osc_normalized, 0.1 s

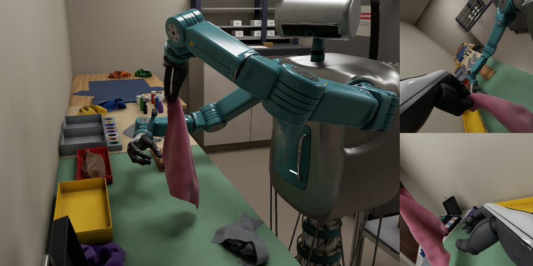R 529 -127 156, -44 88 -20, 89 45 0, 24, tips 15 27 124, 21 66 125, 4 67 125. L 493 10 367, 11 -14 -98, 1 99 -14, 0, tips 15 -43 122, 21 -53 124, 5 -52 124. Base. Camera 704 983 589, -27 -91 -31, -96 28 0

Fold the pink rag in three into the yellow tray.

[-0.005, 0.052, -0.014, 0.017, 0.004, -0.049, 0.48, 0.000, 0.000, 0.000, 0.000, 0.000, 0.000, 0.000, 0.000, 0.000, 0.000, 0.000, 0.000, 0.000, 0.000, 0.000, 1.00, 0.000, 0.000, 0.000, 0.000, 0.000, 0.000, 0.000, 0.000, 0.000, 0.000, 0.000, 0.000]
